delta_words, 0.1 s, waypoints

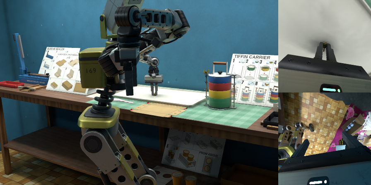R -34 232 1043, 0 100 0, -8 0 -100, 110. L 72 548 2221, 0 100 0, -96 0 26, 13. Base. Camera 1349, -1 23 97, 100 5 0

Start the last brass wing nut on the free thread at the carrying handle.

R right 0 L right 0 ccw 1 close 13 B500500500
